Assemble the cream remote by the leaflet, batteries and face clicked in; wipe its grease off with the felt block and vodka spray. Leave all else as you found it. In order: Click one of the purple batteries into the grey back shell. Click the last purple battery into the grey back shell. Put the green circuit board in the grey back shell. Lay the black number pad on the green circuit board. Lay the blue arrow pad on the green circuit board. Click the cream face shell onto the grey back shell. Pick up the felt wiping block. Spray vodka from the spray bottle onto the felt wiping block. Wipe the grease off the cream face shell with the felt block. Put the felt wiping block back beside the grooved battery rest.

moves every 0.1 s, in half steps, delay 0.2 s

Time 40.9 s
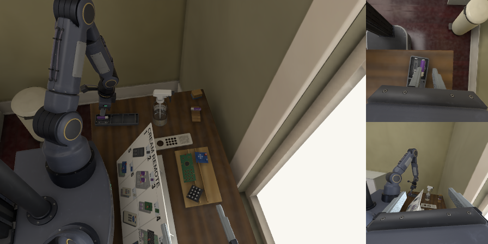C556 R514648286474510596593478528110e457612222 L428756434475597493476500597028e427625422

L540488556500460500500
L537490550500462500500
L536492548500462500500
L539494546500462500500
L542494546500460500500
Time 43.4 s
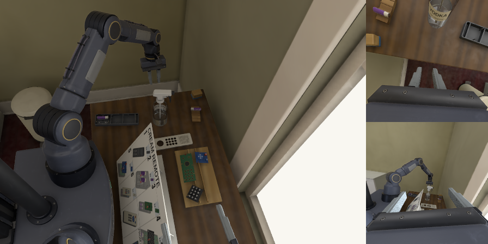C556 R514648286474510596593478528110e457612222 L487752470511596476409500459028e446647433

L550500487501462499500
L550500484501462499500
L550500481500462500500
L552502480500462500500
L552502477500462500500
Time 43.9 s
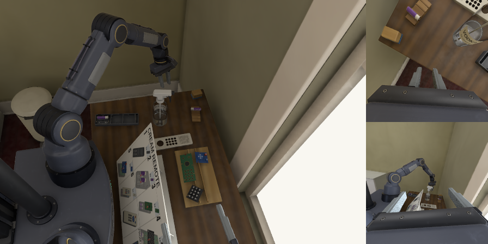C556 R514648286474510596593478528110e457612222 L499752467517596480426500433028e452647430

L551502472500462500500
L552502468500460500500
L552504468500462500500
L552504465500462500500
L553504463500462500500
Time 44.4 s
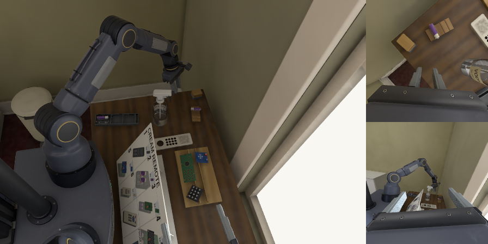C556 R514648286474510596593478528110e457612222 L513753461523597487453499412028e460645424

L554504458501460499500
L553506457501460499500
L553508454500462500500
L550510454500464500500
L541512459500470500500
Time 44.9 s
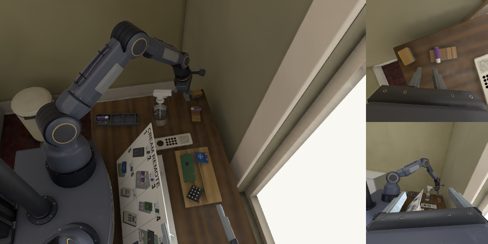C556 R514648286474510596593478528110e457612222 L527755451526596496487499401028e471644414

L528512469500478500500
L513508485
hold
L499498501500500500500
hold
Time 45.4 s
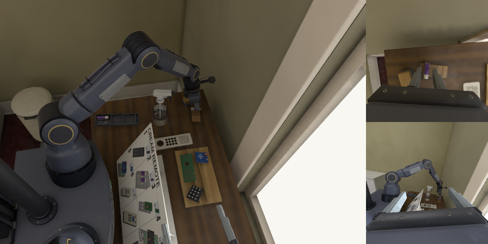C556 R514648286474510596593478528110e457612222 L535758443526597501506499400028e477646407

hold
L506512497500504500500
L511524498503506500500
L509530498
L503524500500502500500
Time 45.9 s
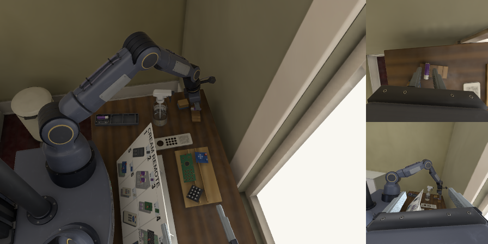C556 R514648286474510596593478528110e457612222 L536761443526597501504500400028e478648407

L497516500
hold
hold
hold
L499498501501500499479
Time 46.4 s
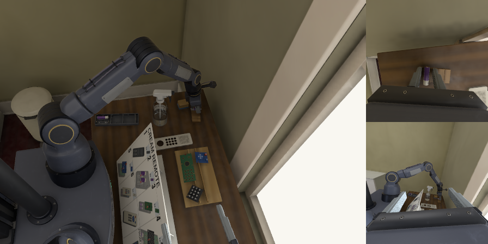C556 R514648286474510596593478528110e457612222 L537764443526597501503500400028e479651408

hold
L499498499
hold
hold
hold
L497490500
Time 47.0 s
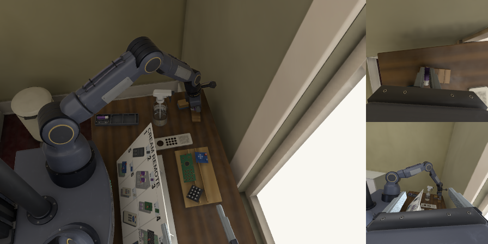C556 R514648286474510596593478528110e457612222 L537764443526597501503500400013e479651408

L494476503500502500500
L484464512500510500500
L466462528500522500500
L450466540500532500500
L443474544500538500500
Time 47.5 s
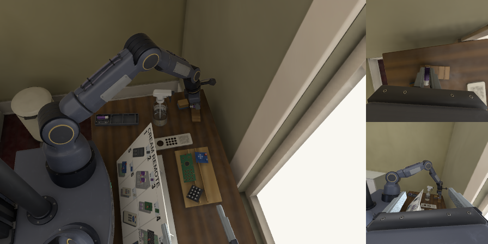C556 R514648286474510596593478528110e457612222 L534758446526597499496501400013e475647410

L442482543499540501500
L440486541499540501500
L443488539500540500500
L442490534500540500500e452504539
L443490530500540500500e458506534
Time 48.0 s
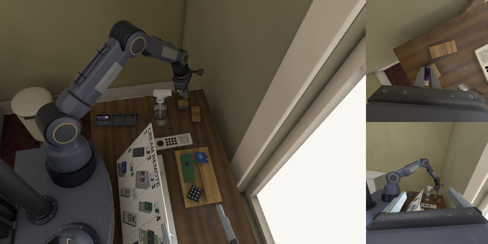C556 R514648286474510596593478528110e457612222 L519754457524597490461500408013e464645421

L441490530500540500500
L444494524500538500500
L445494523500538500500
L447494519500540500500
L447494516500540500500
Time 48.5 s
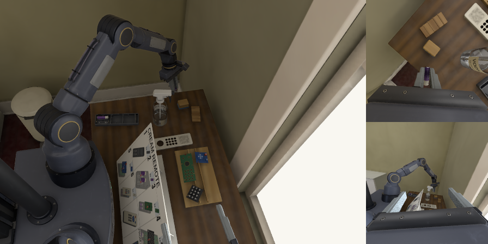C556 R514648286474510596593478528110e457612222 L505752464519597483431500427013e454646428

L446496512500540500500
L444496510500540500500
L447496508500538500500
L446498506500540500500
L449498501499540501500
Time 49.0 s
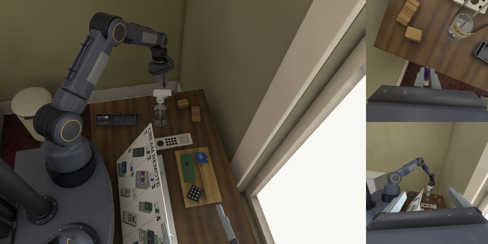C556 R514648286474510596593478528110e457612222 L490751468511597477409500459013e447646432

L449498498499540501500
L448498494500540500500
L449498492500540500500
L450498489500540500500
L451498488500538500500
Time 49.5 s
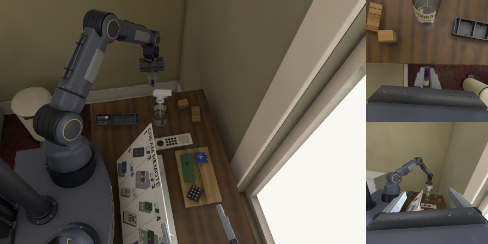C556 R514648286474510596593478528110e457612222 L478751467502597474400500491013e442644433

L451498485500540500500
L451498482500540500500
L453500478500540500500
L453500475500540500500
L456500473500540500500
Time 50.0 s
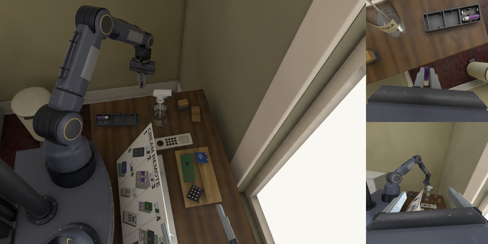C556 R514648286474510596593478528110e457612222 L466752463493597475404500527013e438640432

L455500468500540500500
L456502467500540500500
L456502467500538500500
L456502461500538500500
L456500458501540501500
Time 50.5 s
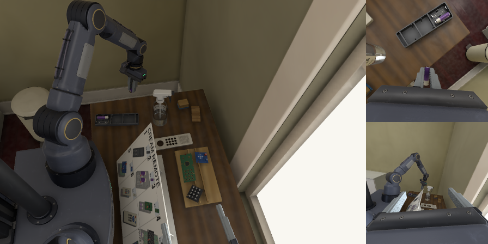C556 R514648286474510596593478528110e457612222 L454752455485597479419500559013e434634429

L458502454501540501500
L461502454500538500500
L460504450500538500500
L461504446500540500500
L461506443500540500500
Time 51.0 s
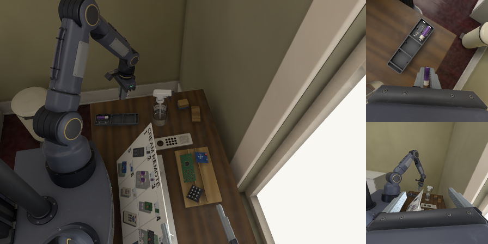C556 R514648286474510596593478528110e457612222 L444753444478597486445500583013e431628425

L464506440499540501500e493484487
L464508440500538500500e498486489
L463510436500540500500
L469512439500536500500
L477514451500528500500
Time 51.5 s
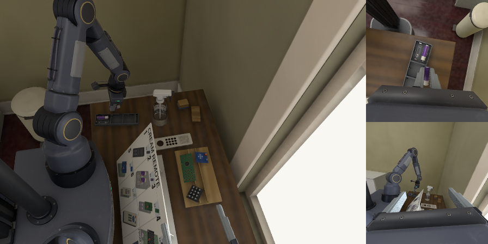C556 R514648286474510596593478528110e457612222 L435756429475597495478500598013e431624421

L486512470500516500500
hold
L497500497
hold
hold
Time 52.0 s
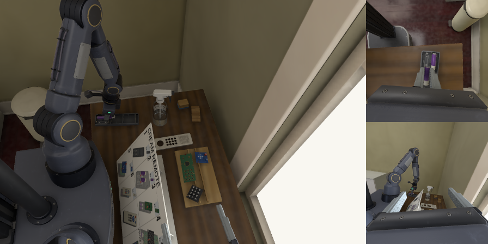C556 R514648286474510596593478528110e457612222 L432758422474597498492500600013e435624420

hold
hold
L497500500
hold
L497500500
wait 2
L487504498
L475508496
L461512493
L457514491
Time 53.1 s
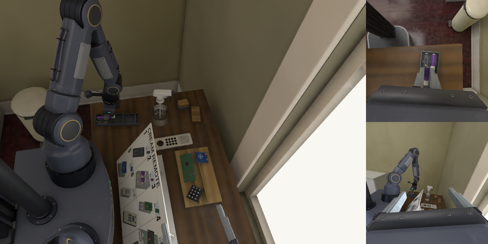C556 R514648286474510596593478528110e457612222 L429759422474597498491500600013e435625420

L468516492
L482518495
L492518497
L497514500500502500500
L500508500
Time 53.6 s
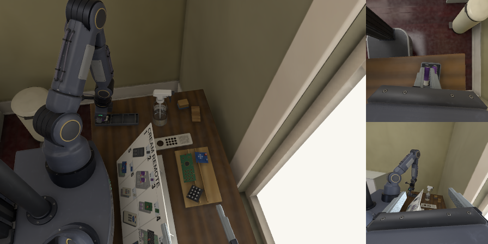C556 R514648286474510596593478528110e457612222 L423763420474597498491500600013e440629423

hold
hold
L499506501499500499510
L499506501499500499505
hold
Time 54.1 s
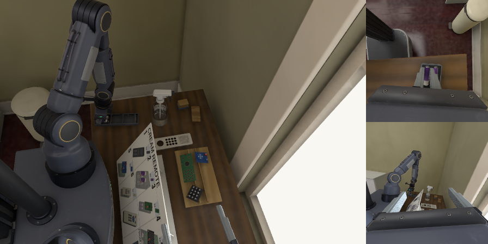C556 R514648286474510596593478528110e457612222 L423764420473596498492500600013e441629423

hold
hold
hold
L499500501
L499494501
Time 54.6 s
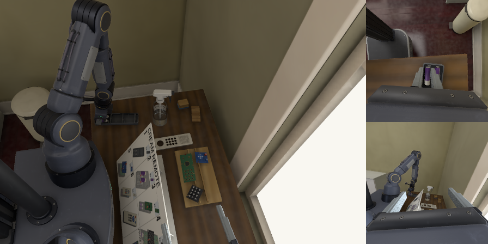C556 R514648286474510596593478528110e457612222 L423764420474596498492500600018e440630423

L499488501
L500484500
L499484499
L499488499
hold
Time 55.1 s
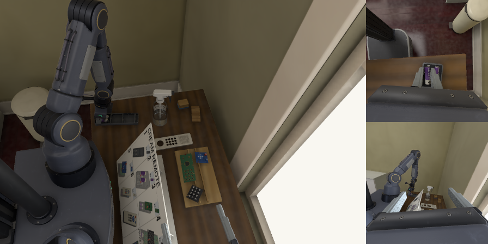C556 R514648286474510596593478528110e457612222 L423762420474597498492500600018e437627422

hold
hold
L497500500500500500482
hold
hold
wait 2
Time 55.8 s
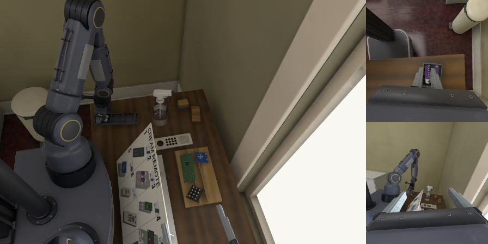C556 R514648286474510596593478528110e457612222 L423761420474596498492500600001e437626422

hold
L503502503
L508506506
L510514507
L506522503
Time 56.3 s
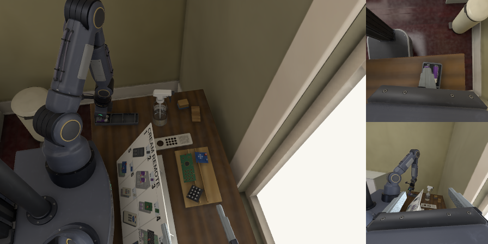C556 R514648286474510596593478528110e457612222 L423762421474596498492500600000e437627422

L503528500
L500534500
hold
L500502503500500500510
L498502504500500500505
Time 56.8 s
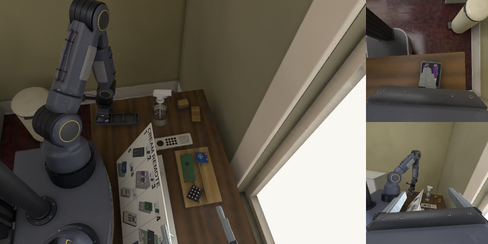C556 R514648285474510596593478528110e457612222 L424763421473596499492499600000e440629423

hold
hold
hold
hold
L499500499
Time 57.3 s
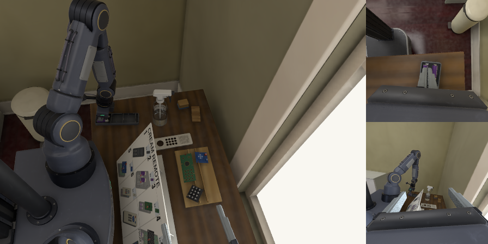C556 R514648286474510596593478528110e457612222 L424763422473596499492499600000e439628422

L499498499
hold
L499500499499500499500
L500504497
L500504497499500499500
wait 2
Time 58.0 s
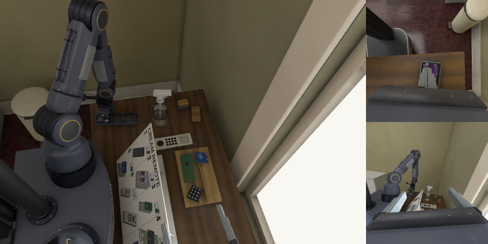C556 R514648286474510596593478528110e457612222 L424763421474596498492500600000e439628423

L496494498
L490488498
L485492498
L480504496
L485516498
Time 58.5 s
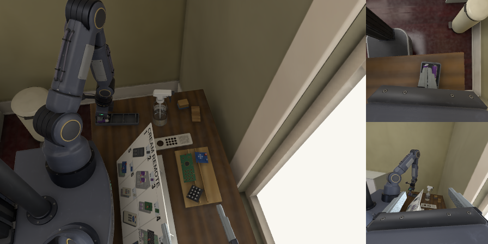C556 R514648286474510596593478528110e457612222 L422762421474597498492500600000e437627422

L494524500
L499528501
L499532501
L499500501
L498502504500500500500
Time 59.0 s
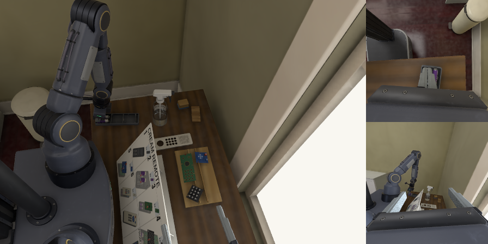C556 R514648286474510596593478528110e457612222 L421764421474597499492499600000e441629423

L496504504
hold
hold
R497498500 L514504501
L528504501499500499500
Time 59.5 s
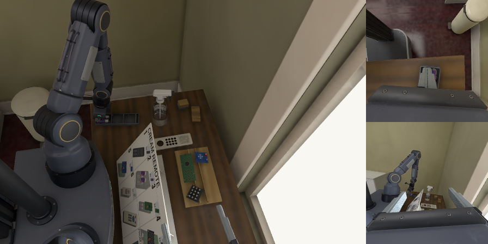C556 R514648286474510596593478528110e457612222 L421764421474596499492499600000e440629423

L540506502497500497500
L535506503
L524506502
hold
hold
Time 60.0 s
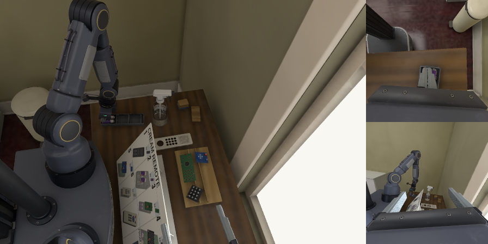C556 R514648286474510596593478528110e457612222 L428764421474596498492500600000e439629423

L493506501
L479506500
L466506499
L462506500
L462506500
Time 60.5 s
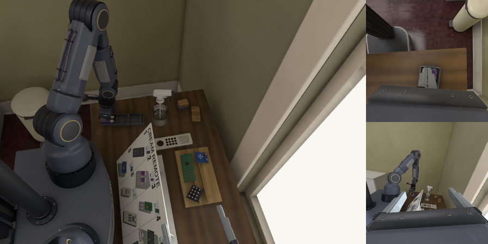C556 R514648286474510596594478528110e457612222 L425764421475597498492500600000e439629423

L466506499
L477506499
hold
hold
L494492503500498503540
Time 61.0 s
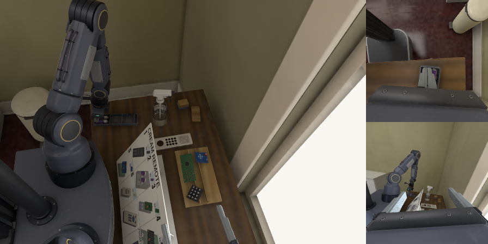C556 R514648286474510596594478528110e457612222 L420764421475597498492500600000e439629423

L494478503499496501540
L500464503500488497540
L501458499502478496540
L503466500502468496540
L504478502500464494540
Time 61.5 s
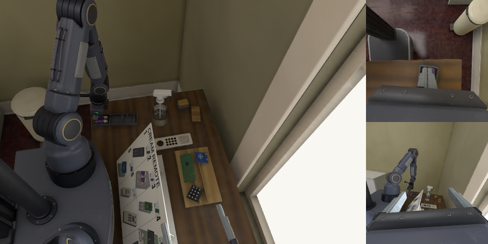C556 R513647286474510596593478528110e457612222 L419758421476597496483500599015e429623420

L504490504502464493531
L503494503503462494500
L504498502503462494500
L504500502503462494500
L504502504503464494500
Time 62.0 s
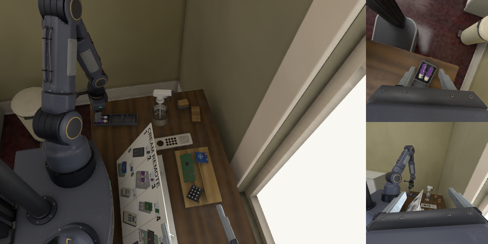C556 R514647286474510596593478528110e457612222 L421755422484598490449500586061e422620418

L504504504503464494500
L503504503503462494500
L503504503504462496500
L504506504504464496500
L504508504504464496500
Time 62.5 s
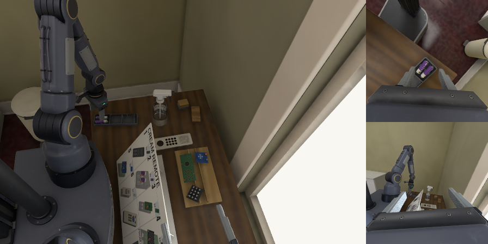C556 R514647286474510596593478528110e457612222 L422756423491599490424500564061e419620419

L504508504507462496500
L503508503506464497500
L503510503506464497500
L501510504506462497500
L503510503506464497500
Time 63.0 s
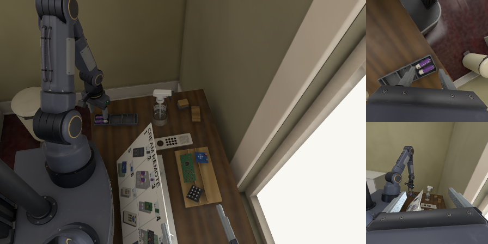C556 R514648286474510596593478528110e457612222 L423758424497600492408500539061e420622421

L503510506506464497500
L503512506507462499500
L503514506507462499500
L503516503506468500500
L500516503504474499500
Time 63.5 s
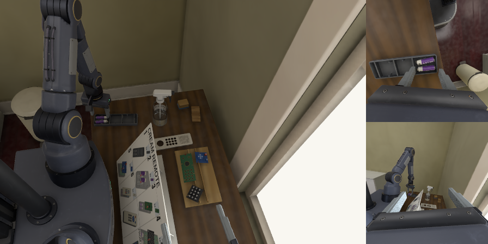C556 R514648286474510596593478528110e457612222 L424761426500600498400500506061e422624423

L499510501503484500500
L499502501
hold
hold
hold
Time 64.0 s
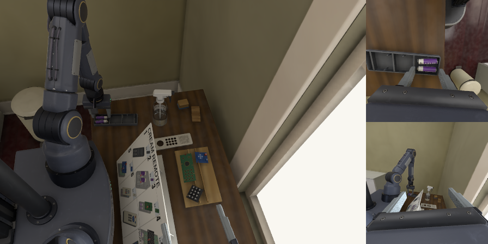C556 R514648286474510596593478528110e457612222 L425763426500600500400500493061e424626425

hold
hold
L500500497
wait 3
L496504498
L496510498501498499500
L497510500
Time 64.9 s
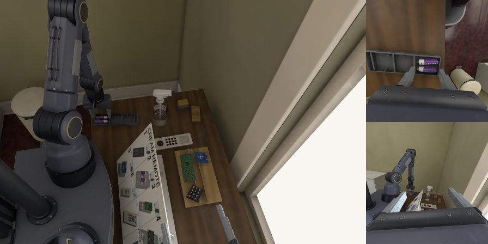C556 R514648286474510596593478528110e457612222 L425763426500600500400500493061e424627425

hold
hold
L499498499500500500477
hold
hold
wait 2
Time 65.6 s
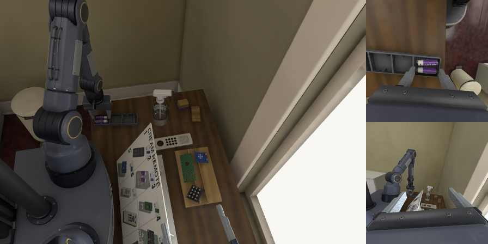C556 R514648286474510596593478528110e457612222 L424765426500600500400500492054e424628426

hold
hold
L497494500
L497490500
hold
hold
